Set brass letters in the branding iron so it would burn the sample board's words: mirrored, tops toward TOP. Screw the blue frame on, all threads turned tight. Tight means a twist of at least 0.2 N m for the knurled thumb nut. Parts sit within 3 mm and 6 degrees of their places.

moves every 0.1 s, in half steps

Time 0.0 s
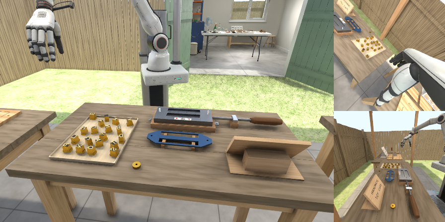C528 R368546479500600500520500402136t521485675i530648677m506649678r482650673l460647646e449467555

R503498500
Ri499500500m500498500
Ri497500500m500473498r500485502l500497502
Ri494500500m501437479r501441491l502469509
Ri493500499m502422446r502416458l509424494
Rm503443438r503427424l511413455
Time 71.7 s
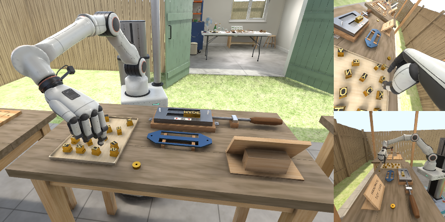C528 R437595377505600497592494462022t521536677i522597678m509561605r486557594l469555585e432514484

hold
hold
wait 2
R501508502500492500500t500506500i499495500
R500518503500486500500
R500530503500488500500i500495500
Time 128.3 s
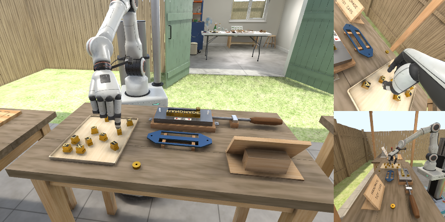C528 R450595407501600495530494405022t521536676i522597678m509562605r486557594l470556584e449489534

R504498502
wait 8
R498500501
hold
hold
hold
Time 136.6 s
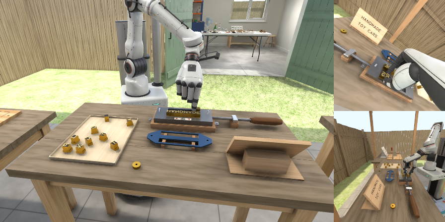C528 R529595435499600493484493402006t522547677i522584678m510564589r486560580l469560572e459489536

Rt500499500i500501500r500499500
Rt500499500i500501500r500499500
Rt500498500i500502500
Rt500498500i500502500
Rt500497500i499503500
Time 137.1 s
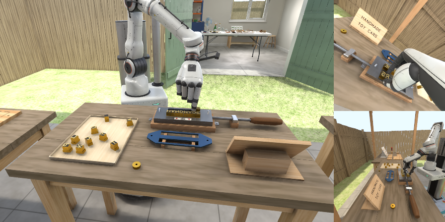C528 R529595435499600493484493402010t522545677i522587678m510564589r486560580l469560572e459489536

Rm500499502r500500502l500499502
Rm499501505r500499505
Ri500501500m499500507l501497507
R497498500m500500506
R497486500r500499503l501498505
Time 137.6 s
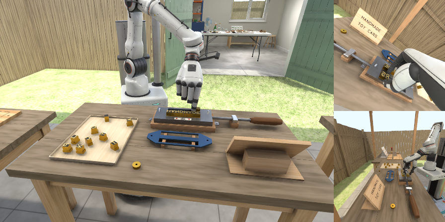C528 R529595435499600493484493402013t521543677i522590678m509564596r486559585l469557578e459489536

R494472500500502500500t500498500i500502500m500500503r499500504
R472464498500512500500t500494500i500507500m499500503r499501505l500500502
R442466493500524500500t500494500m499500503r500501505l501500502
R413476487502536499500i499504500m500500503r500500503l501500502
R392490483502544499500m500500503r500499502l501500502
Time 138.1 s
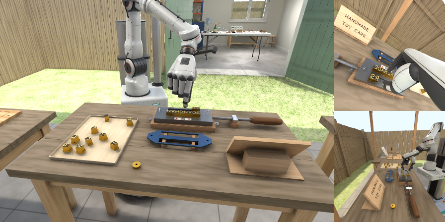C528 R518587434498600493468493405022t521537677i522596678m509563600r486559591l470556582e455489539

R382500481500548500500m500500503r500499502l500500502
R378502482500550503500m500500503
R377504481501552502500r500499502l500499502
R377502481501552502500m500499502l501499501
R380502481500552503500
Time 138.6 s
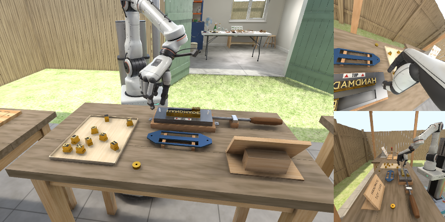C528 R486587428498600495430495429022t521537677i521597678m509563604r486557594l469555585e453489540

R381504482501550504500m500499502
R389508483501546504500
R406512485500540503500
R434524490500530503500
R458532493500518503500
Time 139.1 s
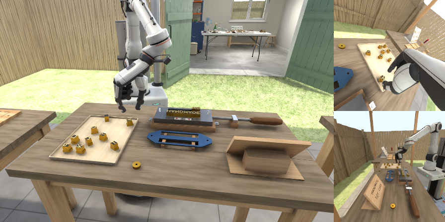C528 R460590424496600497408495461022t521536677i521597678m509562605r486557594l470555585e455489533

R480528498500508503500
R493520501
R498512501
hold
hold
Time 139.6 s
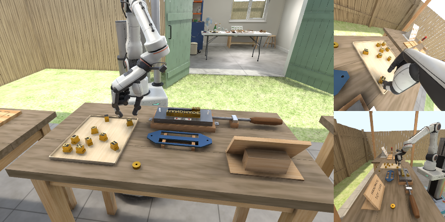C528 R458596424495600497407494464022t521536677i521597678m509562605r486557594l470555585e456490530

hold
hold
hold
R501498502
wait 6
R501510502500502500500t500505500i500494500
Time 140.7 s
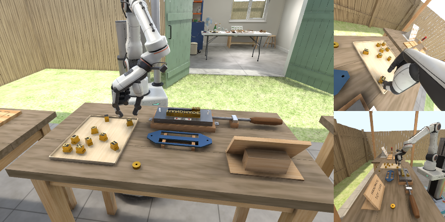C528 R458596424495600497407494464021t521537677i521597678m509562605r486557594l470555585e456490530

R503520500501504502500t500504499i500496499m500500499r500500499l500500499
R503530500t500502500i500498500m499500500r500499500l500501500
R501532502t500501500i500498500r500500499
R498528501t500505499i500494499m500500498r500500498l500500499
R498518501t500503500i500496500m500500501r500501500l501500500
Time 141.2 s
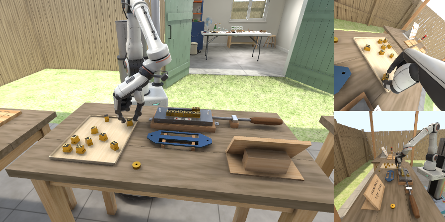C528 R459603424494600498406494466012t522542676i522590678m509562604r486557592l469556584e458491526

Rt500504500i500495500m500500501r500500501
hold
Rt500502500i501495500
R498502501t500503500i501495500
Rt500504500i501495500
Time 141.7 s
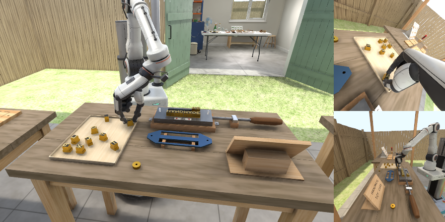C528 R459604424494600498406494465007t521545676i523585678m509561606r486557594l470556584e458491525

Rt500501500i499500500
Rt500504499i500496498m500500499r500500499
Rt501508498i501491497m500500496r500500496l500500497
Rt501512497i502488496m500499495l501500496
R498500501m500500495r500500496
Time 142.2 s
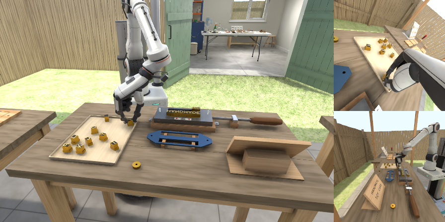C528 R459604424494600498406494465006t522545677i523582678m509561602r486557590l470556581e458491526

R498488501t501513497i502489497m500500495r500500496l501501496
R498472501m500500495r500500496
R503446500m500500496r500501496l500501497
R510428502500496500500m500500496r500501496l500501497
R535424507498482501500m500500496r500501496l500501497
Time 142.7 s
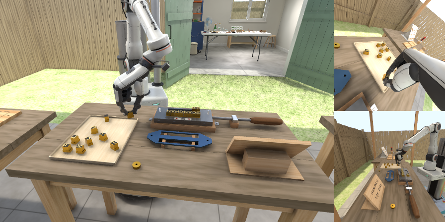C528 R461592424494600497407494463005t522546677i523583678m509562595r486557584l470558576e456490530

R563436513500468503500
R592460519498456504500m500500496r499501497l500501497
R607484522498450504500
R617496525497444503500m500501497r499502498l500501498
R620498525497442503500
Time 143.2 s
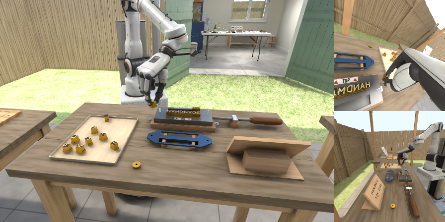C528 R488584429491599492433488427006t522546677i523583678m509563590r486559581l469559573e453489540

R618500526496442501500m500502498r500502499
R617500525494442500500
R610500523496444498500r500502499
R599502522496450498500
R581508516497460497500
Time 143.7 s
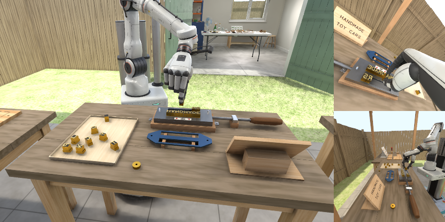C528 R518585435494599484476483404007t522546677i523583678m509564589r486561580l469559573e452489542

R560512512497470497500
R532516507499482496500
R510516502
R497512500
R497504500
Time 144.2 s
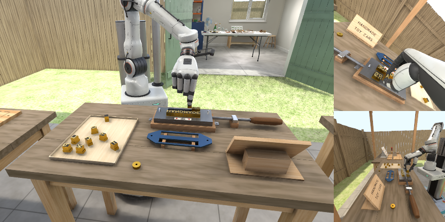C528 R524588436497599483487483402007t522546677i523583678m509564589r486561580l469559573e453489542

hold
hold
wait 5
R499516498500504500500
R499530498500508500500
R499526498
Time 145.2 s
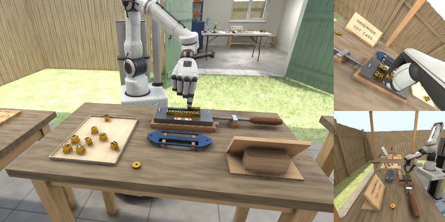C528 R524592436497599484484483403007t522546677i523583678m509564589r486561580l469559573e455489540

R497510500499502498500
R498502504
R498500507
R500502503506500500500
R500504497512500498500
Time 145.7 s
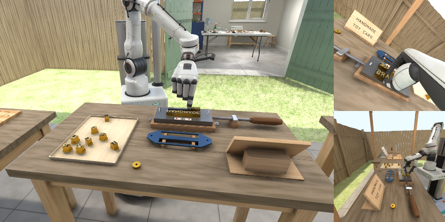C528 R524594436497599485483484403007t522546677i523583678m509564589r486561580l469559573e456489539

R499506493514500498500
R499504493513500497500
R499502496509500498500
hold
R498498501
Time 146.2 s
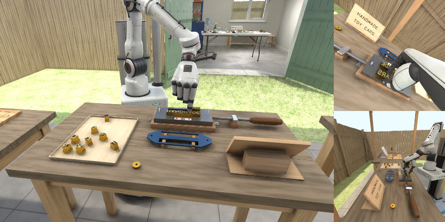C528 R525595435499600494482494402007t521546677i523583678m509564589r486561580l469559573e457489537

hold
Rt502509497i501492497
Rt500503499i500497499
Rt500499500i500501500
Rt500499500i500501500
Rt500498500i500502500
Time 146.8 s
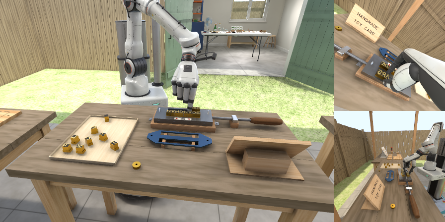C528 R525595435499600494482493402009t521544677i523584678m509564589r486561580l469559573e457489537

Rt500498500i500502500
Rt500496500i500504500
Rt500498500i499504500m500499502r500499502l500499502
Rt500501500m500500503r500500505l500500504
Rt500502500i499503500m500498509r500499505l500499505
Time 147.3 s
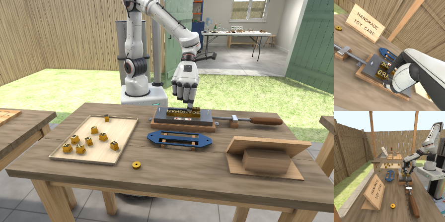C528 R525595436499600494482493402014t521541677i522588678m509564590r486560582l469559574e457489537

R497498500r500500505
R497488500i499503500m500499507l500499502
R494474500500502500500t500497500i499505500r500500503l500500502
R477464491500516500500t500494500i499510500m500500503r500500503l500500502
R452462480500532500500t500494500i499507500m499500503l501500502
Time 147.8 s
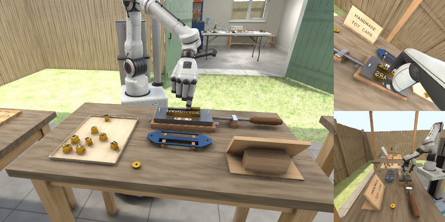C528 R523590435498600493478493403017t521540677i522594678m509562600r486560588l468558579e456489538

R425476466500548500500i500503500m499500503r499500503l501500502
R403490456500562500500m500500503l500500502
R395500452501568502500m500500503r500499502l500500502
R391500451501570502500m500500503r500499502l500499502
R391500451500570503500l501499501
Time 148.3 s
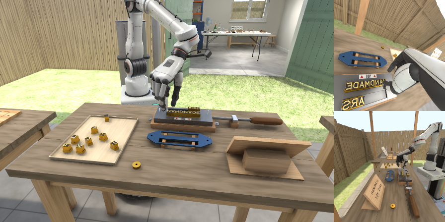C528 R499587423497600496430495429022t521536677i522597678m509562604r486559591l469558582e460490531

R389500452500572503500r500499501l501499501
R392502452500570503500m500500501r500499501l501499501
R391502451500570503500r500499501
R389502452500570503500r500499501l501499501
R388500450500572503500r500499501
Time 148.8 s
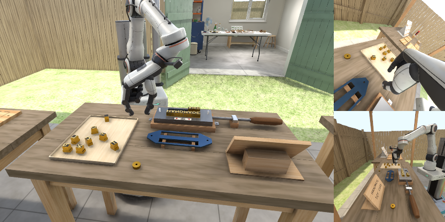C528 R469587410495600499401495487022t521536677i522597678m509561605r486558593l469556584e464496512

R388500450500572503500
R389502452501570502500
R389502452501570502500
R391504451501570502500
R402508457500562503500
